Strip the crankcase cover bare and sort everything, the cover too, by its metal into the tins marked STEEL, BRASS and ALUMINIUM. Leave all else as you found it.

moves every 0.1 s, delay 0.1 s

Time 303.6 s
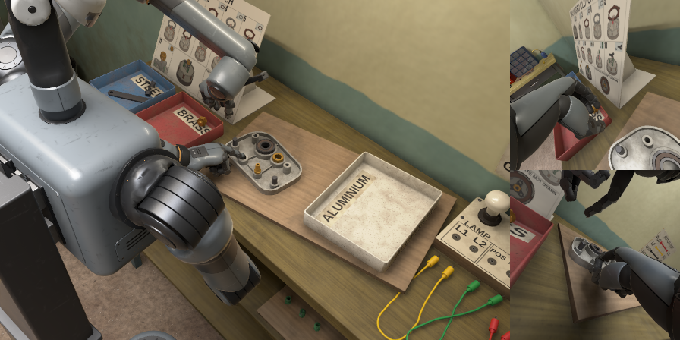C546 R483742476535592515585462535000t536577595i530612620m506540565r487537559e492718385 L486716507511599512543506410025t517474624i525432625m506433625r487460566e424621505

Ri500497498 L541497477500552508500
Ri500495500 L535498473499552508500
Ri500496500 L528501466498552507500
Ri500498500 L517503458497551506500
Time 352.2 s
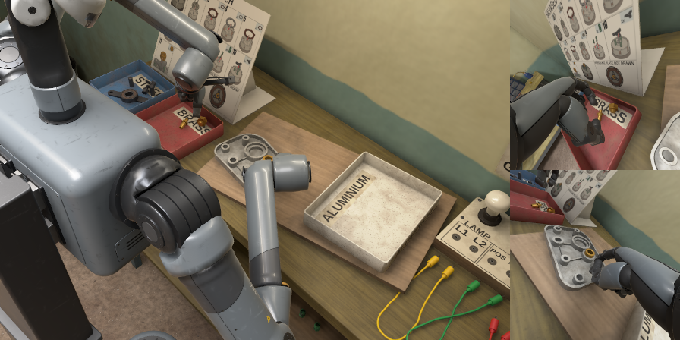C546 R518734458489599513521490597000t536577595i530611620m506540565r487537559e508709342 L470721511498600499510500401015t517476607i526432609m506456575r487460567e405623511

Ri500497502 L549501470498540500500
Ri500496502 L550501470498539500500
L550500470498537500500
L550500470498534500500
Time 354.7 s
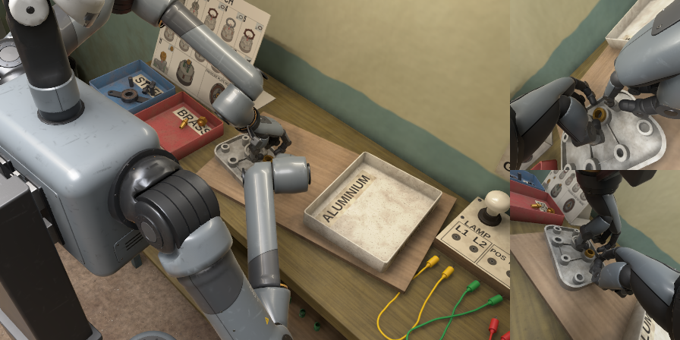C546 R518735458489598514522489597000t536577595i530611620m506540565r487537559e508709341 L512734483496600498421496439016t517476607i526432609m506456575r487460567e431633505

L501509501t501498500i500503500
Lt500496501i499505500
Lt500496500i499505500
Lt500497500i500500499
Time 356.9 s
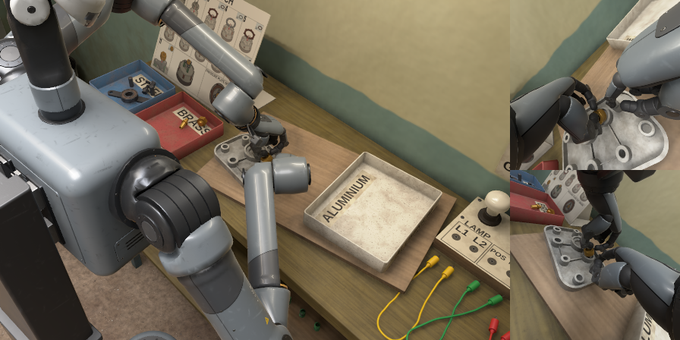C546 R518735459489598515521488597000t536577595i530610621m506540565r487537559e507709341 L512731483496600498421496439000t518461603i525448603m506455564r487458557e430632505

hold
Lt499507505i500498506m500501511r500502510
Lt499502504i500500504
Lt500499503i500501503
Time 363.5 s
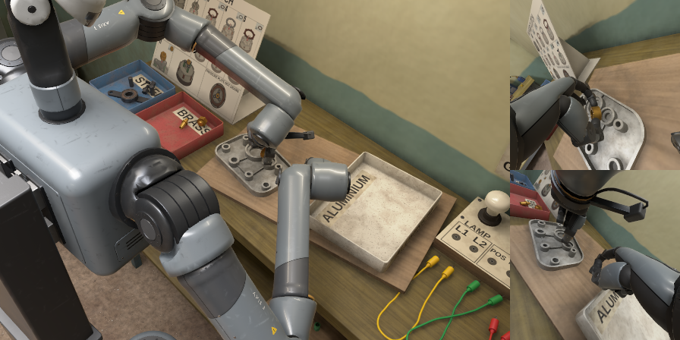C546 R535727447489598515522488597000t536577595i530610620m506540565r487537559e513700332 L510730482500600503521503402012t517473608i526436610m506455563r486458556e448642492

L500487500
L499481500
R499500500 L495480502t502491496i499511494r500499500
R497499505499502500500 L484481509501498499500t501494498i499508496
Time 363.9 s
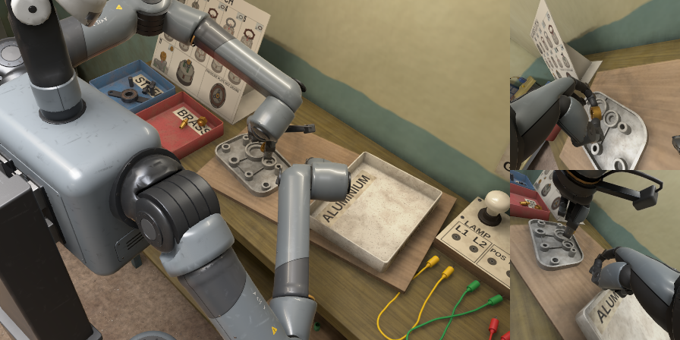C546 R535727447489598515522488597000t536577595i530610620m506540565r487537559e513700332 L510723482500600503520503402012t517473608i526436610m506455563r486457556e446637494

R494499511498504500500 L471484517502495498500t501495498i499507496
R490498517498506500500 L460492525504490494500
R488497521497508501500 L453499529506486490500
R486497525495511501500 L451502529506482486500t502494498i500508496
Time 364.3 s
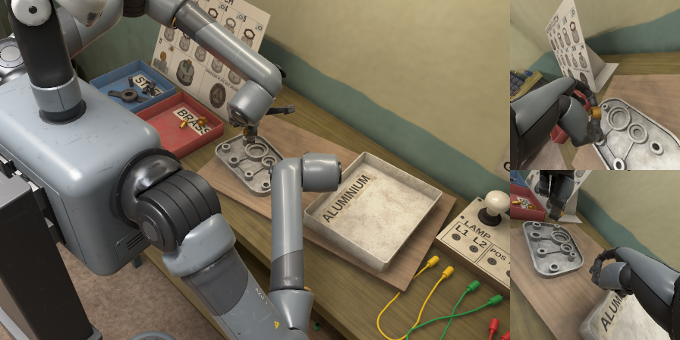C546 R532726454489599512530492595000t536577595i530610620m506540565r487537559e514704339 L494719493509599510534506406012t517473608i526436610m506455563r486457556e433631503

R484497529493515500500 L451502529506480484500t502493497i499509495
R483496531493518500500 L451503529506479483500t502491497i499510495
R483496532493519500500 L451503529505479483500t502490496i499511494
R483496532493519500500 L451502530504481483500t502489496i499512494
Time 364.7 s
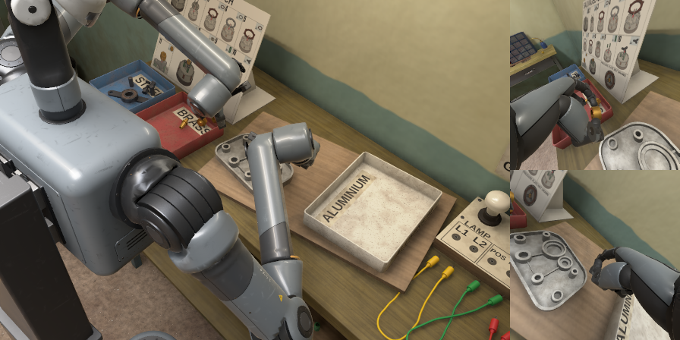C546 R526725465490599505550501586000t536577595i530610620m506540565r487537559e515709354 L476720504527594522559502420012t517473608i526436610m506455563r486457556e419630510

R483496532493519499500 L453504529502483484500t501493497i499509495
R483496531493518498500 L458514525501487488500t501495499i499507497
R483497530494516498500 L465525521501492492500
R486497525496513499500 L480533512501496496500t502495498
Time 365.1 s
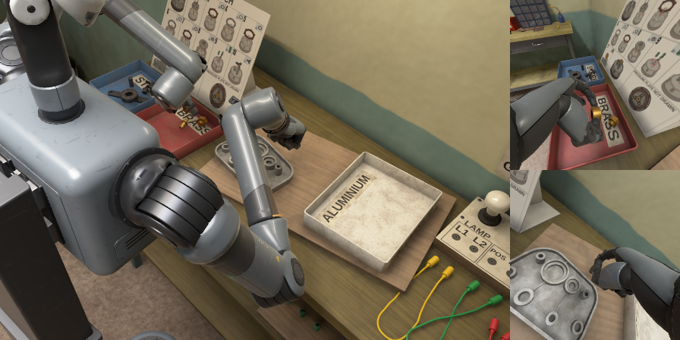C546 R518723479491600497573508568000t536577595i530610620m506540565r487537559e513711378 L457724517540586532575489435012t516474608i525436610m506455563r486457556e397630514

R490497520497509499500 L494536504
R493499515498505499500 L502530499t502493497i499508496
R495499510499503500500 L502521498i499509495
R497499505500502500500 L500514499t502491497i499510495
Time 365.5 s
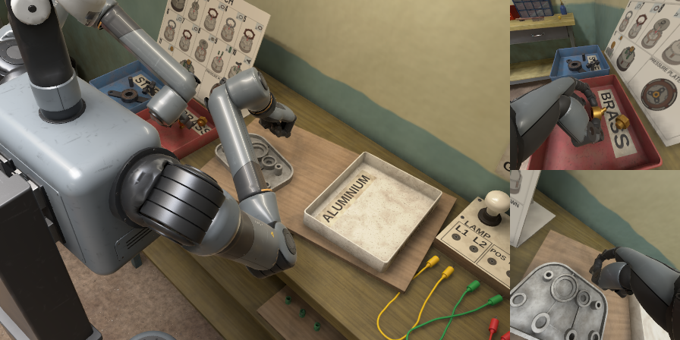C546 R514722488492599494581510558000t536577595i530610620m506540565r487537559e510709394 L454739520541585534576488436012t517474608i525436610m506455563r486457556e397640515

L499509499t501495498i499507496
L500504500
L500501500
hold
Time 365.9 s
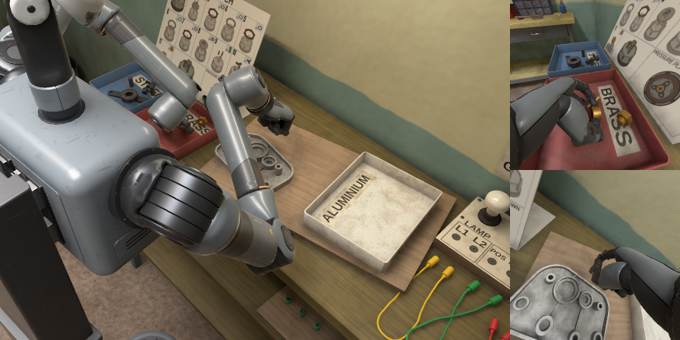C546 R513722488492600494581510557000t536577595i530610620m506540565r487537559e509709395 L453742520541585534576489436012t517474608i525436610m506455563r486457556e398641515

hold
hold
hold
Rt500498502
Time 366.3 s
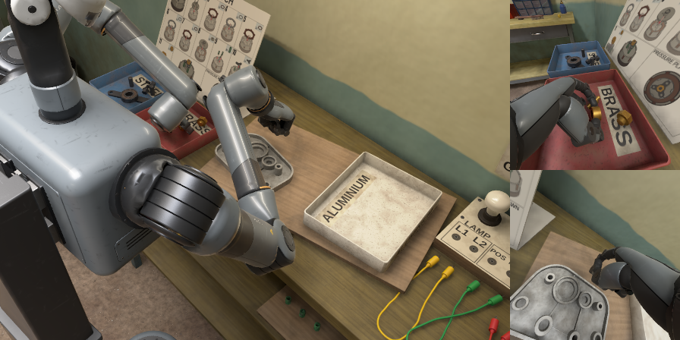C546 R513722488492600494581510557000t536577595i530610620m506540565r487537559e509709395 L453742520541585534576489436012t517474608i525436610m506455563r486457556e398641515

Rt498484516i500499501m500499512
Rt493458529i500497503m500510540r500501502
Rt489433527i500496503m500542556r500501504
Rt486434513m500565544r500501505
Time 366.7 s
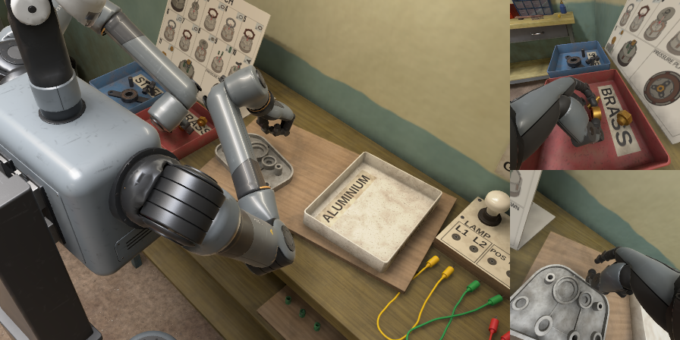C546 R513722488492600494581510557008t532551618i529609622m506542593r487538561e509709395 L453742520541585534576489436012t517474608i525436610m506455563r486457556e398641515

Rt487452500m500555519r500501504
Rt492472495m500530501r500502504
hold
Rm500504499
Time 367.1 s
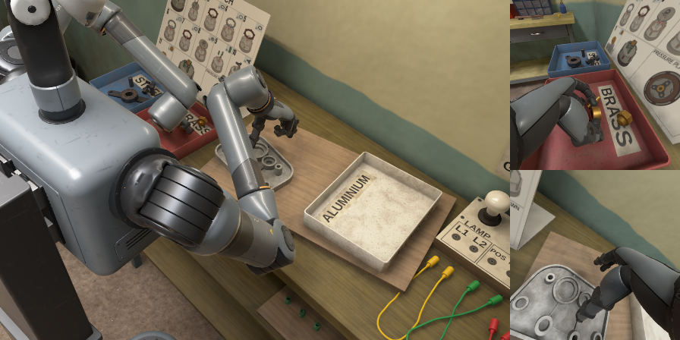C546 R513722488492600494581510557096t518491623i529606623m506605625r487540566e509709395 L453742520541585534576489436012t517474608i525436610m506455563r486457556e398641515

hold
R500503500t499505501i499495501m500493500 Lt501498499i500503498
R500509500t499511501i499489501m500487500 Lt500499500i500501500
R501514500i499489500m500487500 L500497500t500501500i500499500
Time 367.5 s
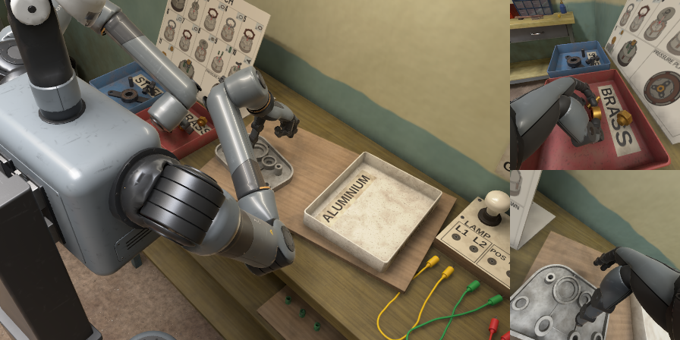C546 R513724488492599494581510557090t517493623i528600625m506600624r487540567e509709394 L453742520541585534576489436012t517474608i526435610m506455563r486457556e398641515

R501516501t500507500i500495500m500495500 L500491500t500502500i500498500
R501517501m500499500 L500485500t500503501i500497500
R500517500t500508501i500496501m500496500r500500499 L500481500t500506500i500493500m500501503r500501503
R500516500t500502500i500497500m500498500 L499475499m500502507r500502506e491482498
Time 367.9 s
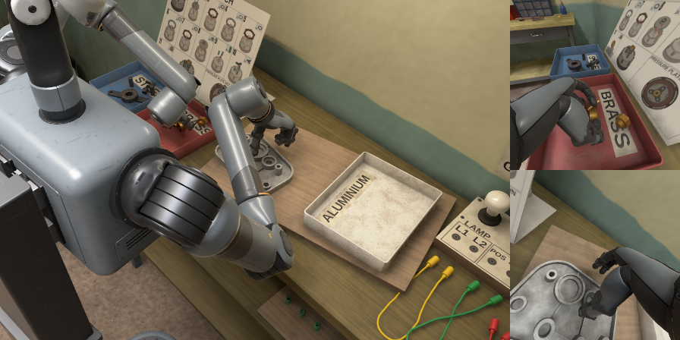C546 R514731489492599494581510557076t517501623i528594625m506593624r487540567e508710392 L454736520541585534576488436017t517477609i526432610m506455564r486457557e396638515

R500515500 L498468499i500496499m500502508r500503507e487477497
R500512499 L495465496m500500507r500502506
R500508499r500500501 L489468491t501500500m500499505r500501504
R500505500t500506500i500495500m500495500 L486475488
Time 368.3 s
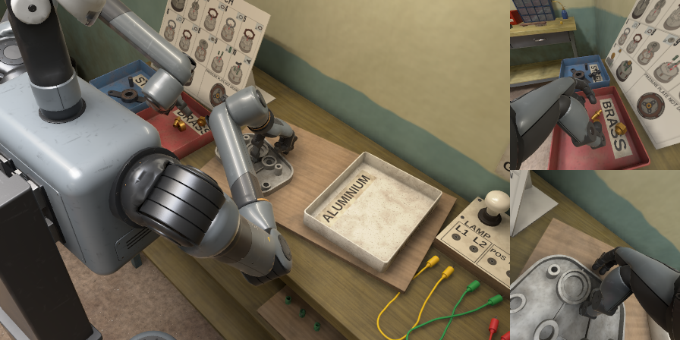C546 R514736489492599494581510557073t517502623i528592625m506592624r487540566e508711390 L452723518541585533576488436022t517480608i526428609m506457572r487460564e391630514

L485483488r500500502
Rt500506500i500495500m500495500 L488490490m500500501
Rt500506500i500495500m500495500 L490493493
R500500500t500501500i500495500m500495500 L494495495
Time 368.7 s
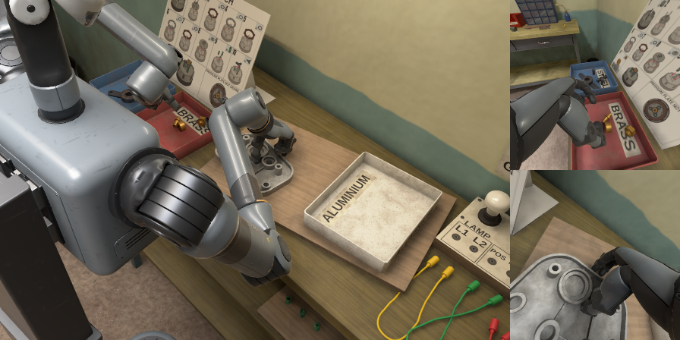C546 R514737489492600494581510557063t517507623i527586625m506587624r487540567e508711390 L446716513541585534576488436022t517480608i526428609m506456574r487460567e383626512

Ri500495500m500495500
Ri500495500m500495500
Ri500495500m500495500
Ri500499500m500495500
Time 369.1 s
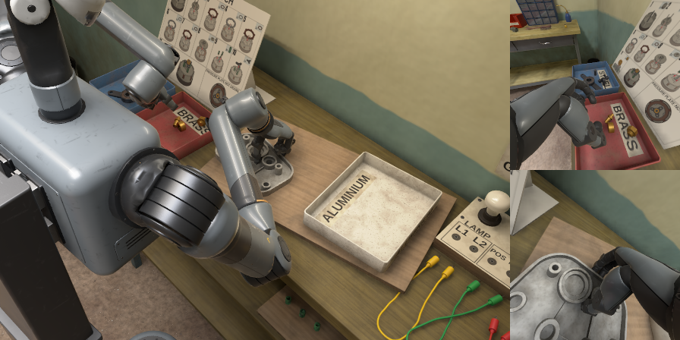C546 R514737489492600494581510557056t516508623i527581625m506580624r487540567e508711390 L445716512541585534576488436022t517480608i526428609m506456575r487460567e382625512

Ri500501500m500495500
Rt501513499i500495499m500496499r500500498
Rt502526497i499488498m500491497r500500497
R499499500t503535494i499484498m500486496r500500497
Rt503532494r500500497
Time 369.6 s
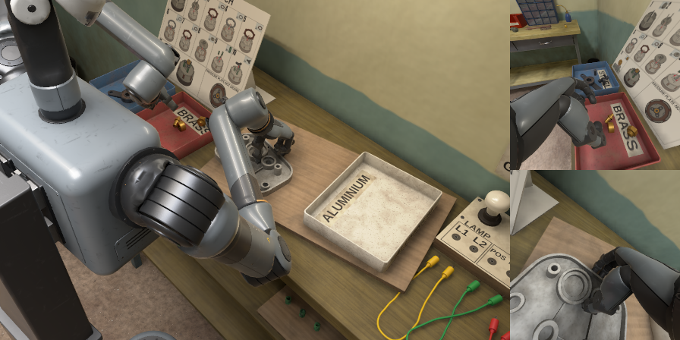C546 R514737489492600494581510557050t516511623i526578624m506577624r487540565e508711390 L445716512541585534576488436022t517480608i526428609m506456575r487460567e382625512

Rt503533493i498481497m500482495r500500497
Rr500500497
Rr500500497
R500496499r500500497
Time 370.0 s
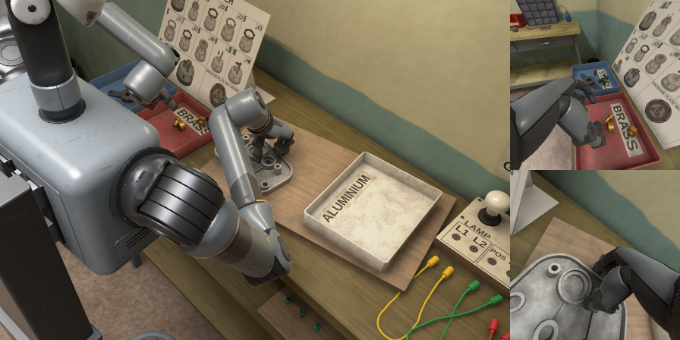C546 R514737489492600494581510557047t516513623i526577625m506576624r487540562e508711390 L445716513541585534576488436022t517480608i526428609m506456575r487460567e382625512

R500493499
R500488500m500484495r500501498
R500483500
R499477500
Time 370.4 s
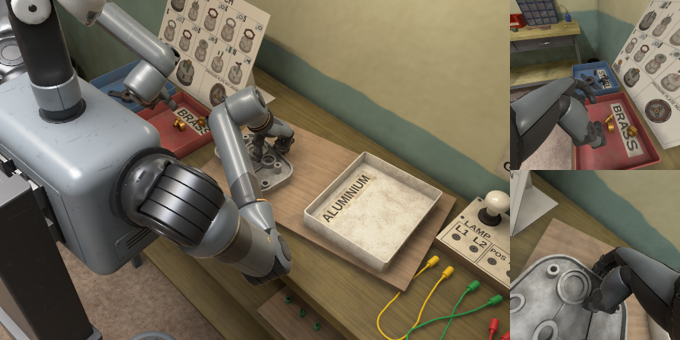C546 R514734489492600494581510557047t516512624i526577625m506576624r487541558e508711391 L445716513541585533576488436022t517480608i526428609m506456575r487460567e382625512

R500470500t504534492i499483496r500501499
R504464497
R510464493499499501500e511493506
R522476486499495501500e517495491
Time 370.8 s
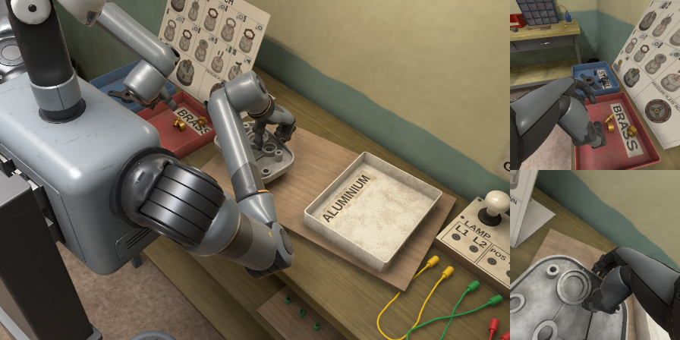C546 R515721488493600495581509558047t516512624i526577625m506576624r487542557e510708394 L445716513541585533576488436022t517480608i526428609m506456575r487460567e382625512

R534489479500489501500
R537496477501479500500
R534498478501471500500
R529498480501468500500
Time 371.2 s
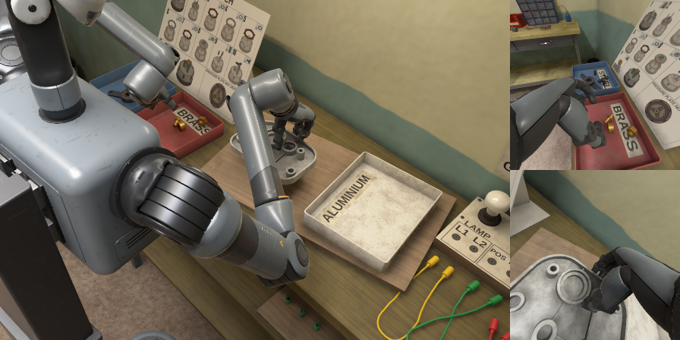C546 R527718481494600494570509571047t517513624i526577625m506576624r487542557e517708384 L445716513541585533576488436022t517480608i526428609m506456575r487460567e381625512

R526498482501467500500
R524498484500467500500
R524497485500468500500
R524498485500468500500
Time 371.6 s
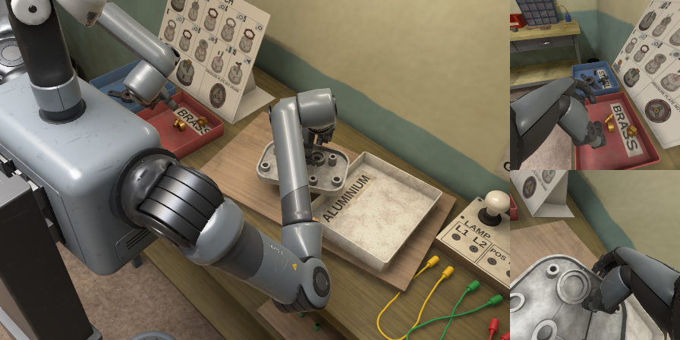C546 R540718471499600493521507598047t517513624i526577625m506576624r487542557e526702368 L445716513541585533576488436022t517480608i526428609m506456575r487460567e382625512

R524498484499467500500
R524498484498467500500
R525498484498467500500
R526497483498467499500
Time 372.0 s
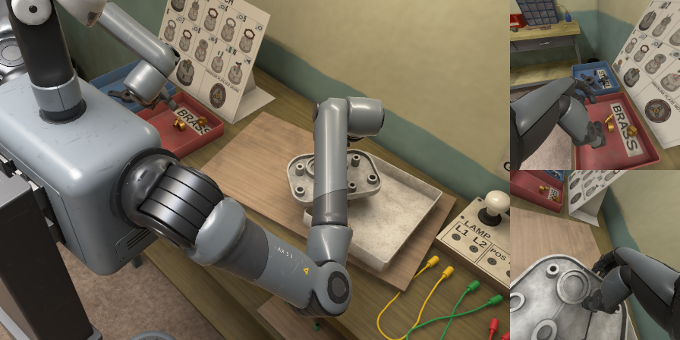C546 R550718465502600493478507597047t517513624i526577625m506576624r487542557e531697365 L445716512541585534576488436022t517480608i526428609m506456575r487460567e382625512

R529497481498468499500 L499500500
R533499479498470499500
R534502479498475499500
R526513483498485499500
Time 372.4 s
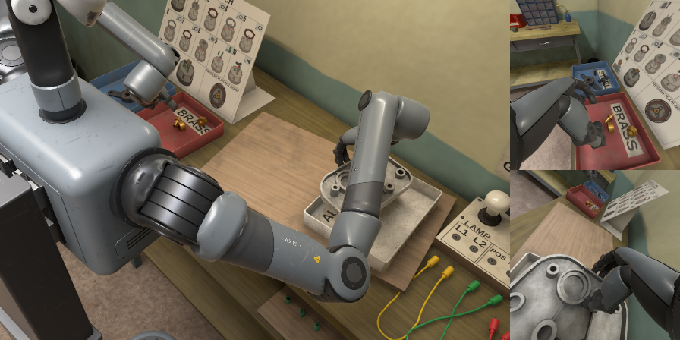C546 R563718457506600494435508576047t517513624i526577625m506576624r487542557e538688368 L445716513541585534576488436022t517480608i526428609m506456575r487460567e382625512

R515525490
R506529495
R500525498
R498518500
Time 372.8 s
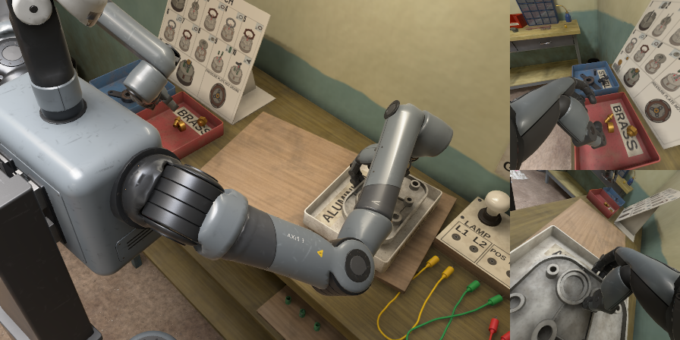C546 R571728451507600494425509566047t517513624i526577625m506576624r487542557e538687369 L445716513541585534576488436022t517480608i526428609m506456575r487460567e382625512

R499512500
R500508500
R499505500
hold
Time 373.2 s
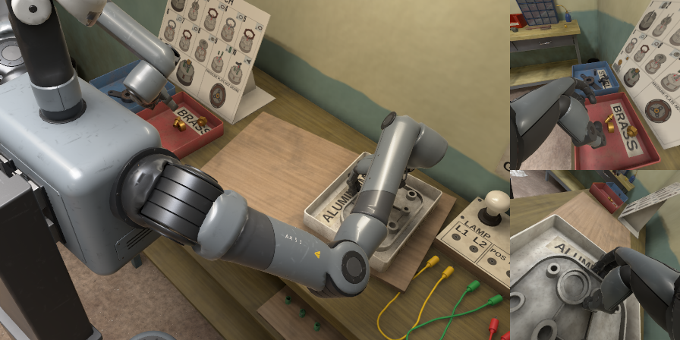C546 R571735452507600494426510566047t517513624i526577625m506576624r487542557e537689370 L445716513541585534576488436022t517480608i526428609m506456575r487460567e382625512

hold
hold
R500501499
R500504499t501525495i499487498m500488497
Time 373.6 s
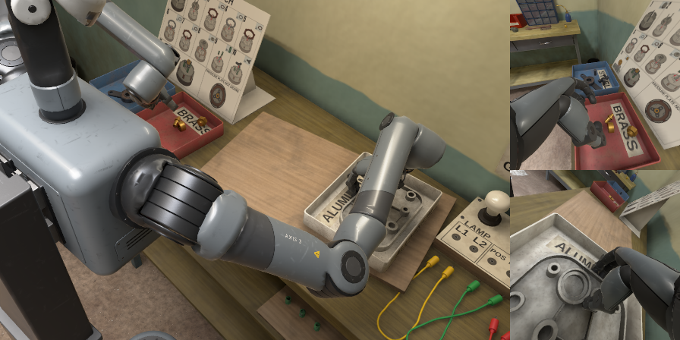C546 R571735452508599493426511566047t517513624i526577625m506576624r487542557e537689370 L445716513541585534576488436022t517480608i526428609m506456575r487460567e382625512

R500503499t500509499i500495499m500496499
R501502498t500499500i500501500m500501500
R501499499i500501500m500501500
R501496499t501499500i500502500m500502500
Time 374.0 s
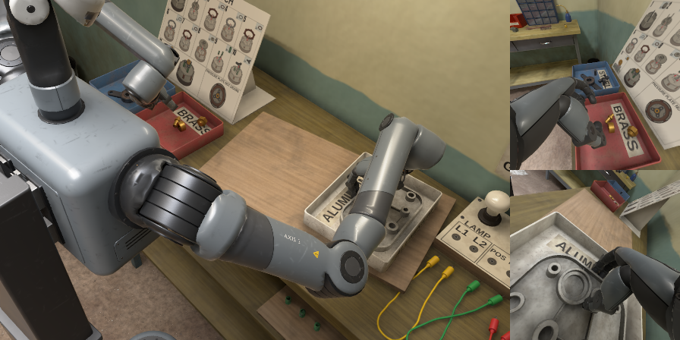C546 R571736451508599493426511566050t516511623i526578624m506578625r487542557e537689370 L445716512541585534576488436022t517480608i526428609m506456575r487460567e382625512

R500489499t501498500i500502500m500502500
R499481499t500495500i501505500m500505500r500499501
R498471499i501506500m500506500r500499505
R497464498502502499500t500498500i500504500r500499505
